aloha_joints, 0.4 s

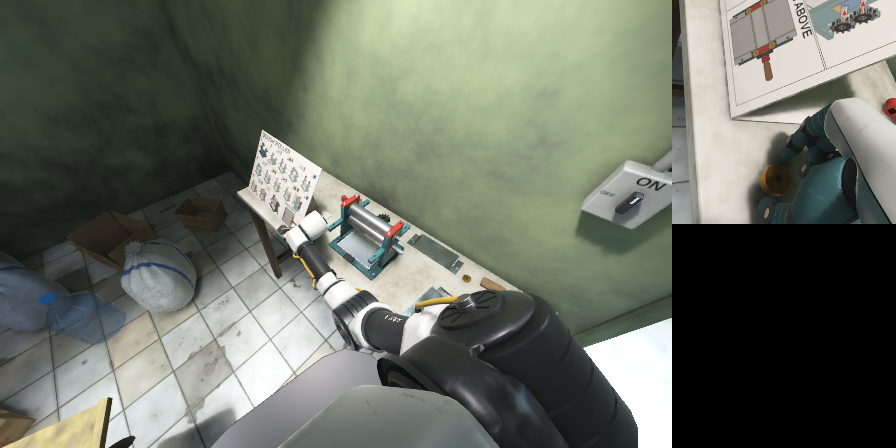R joints 25 1 65 -17 -58 30, 582 -285 18, 0 0 -100, 90 -44 0, 21, tips 15 22 124, 15 71 125, 6 43 74, -10 40 66, -21 39 59. Torso joints 448. Base. Head -34 47. Camera 58 -48 720, 56 -38 -73, -56 -83 0
[0.440, 0.023, 1.138, -0.291, -1.004, 0.532, 0.21, 0.015, 0.022, 0.124, 0.015, 0.071, 0.125, 0.006, 0.043, 0.074, -0.010, 0.040, 0.066, -0.021, 0.039, 0.059, 0.448, 0.000, 0.000, 0.000, -0.594, 0.820]

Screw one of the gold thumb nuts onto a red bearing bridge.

[0.440, 0.023, 1.138, -0.291, -1.004, 0.531, 0.11, 0.015, 0.030, 0.124, 0.015, 0.065, 0.125, 0.006, 0.043, 0.073, -0.009, 0.040, 0.066, -0.021, 0.039, 0.059, 0.448, 0.000, 0.000, 0.000, -0.592, 0.819]
